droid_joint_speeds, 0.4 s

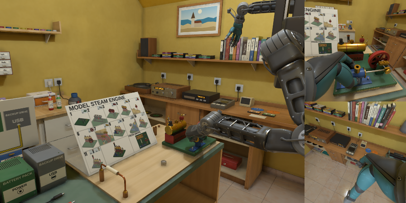R joints 2 135 11 105 -66 78 -61, 492 -417 559, 36 33 -87, 4 -94 -34, 96, tips 15 -12 123, 21 106 124, 4 106 125, -13 107 122. L joints -37 27 2 127 43 -41 23, 351 209 67, 6 -58 -82, -99 -10 -1, 11, tips 16 -33 123, 23 -59 124, 6 -59 124, -10 -43 56. Torso joints 595. Base. Camera -122 1103 503, 64 -73 -24, -75 -66 1

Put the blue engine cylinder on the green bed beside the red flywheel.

[0.00, 0.00, 0.00, 0.00, 0.00, 0.00, 0.00, 0.00, 0.000, 0.000, 0.000, 0.000, 0.000, 0.000, 0.000, 0.000, 0.000, 0.000, 0.000, 0.000, 0.00, 0.00, 0.00, 0.00, 0.00, 0.00, 0.00, 0.87, -0.010, 0.068, 0.025, 0.006, -0.043, 0.015, 0.001, -0.028, 0.010, 0.000, 0.000, 0.000, 0.000, 0.000, 0.000, 0.000]
